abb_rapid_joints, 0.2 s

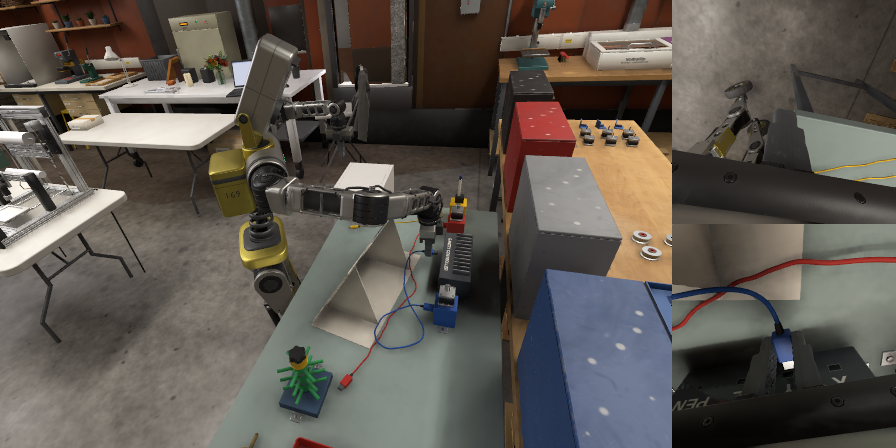R joints 93 43 -115 82 93 -67 68, 516 -270 930, 5 -2 -100, 50 86 0, 17. L joints 88 74 -81 116 92 -96 -82, 379 329 1062, 0 1 -100, 84 -55 0, 0. Torso joints 485. Base. Camera 73 -1121 1719, 13 81 -57, 97 -23 -10
T_ROB_R: MoveAbsJ [93.1,42.8,-114.5,81.5,93.0,-67.0,68.4], vmax, fine, tool0;
T_ROB_R: g_MoveTo 16.8;
T_ROB_L: MoveAbsJ [88.0,74.1,-81.3,115.5,92.0,-96.4,-81.7], vmax, fine, tool0;
T_ROB_L: g_MoveTo 0.0;
Set_torso [484.8];
Set_base [0.0,0.0,0.0];

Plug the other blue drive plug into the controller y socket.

T_ROB_R: MoveAbsJ [93.2,42.5,-115.1,82.6,90.6,-65.9,72.8], vmax, fine, tool0;
T_ROB_R: g_MoveTo 0.0;
